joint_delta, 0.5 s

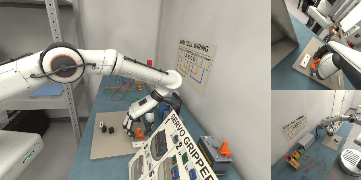R joints -31 64 48 -38 130 148, 573 317 43, 2 0 -100, -96 -26 -2, 45, tips 22 33 177, 34 99 178, 9 100 178, -14 57 93, -31 55 84. Torso joints 573. Base. Camera 582 -182 518, -7 90 -44, 100 9 4

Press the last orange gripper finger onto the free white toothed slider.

R500501505510485507497t500503500i500498500m500498500r500500500l500500500 B500500500
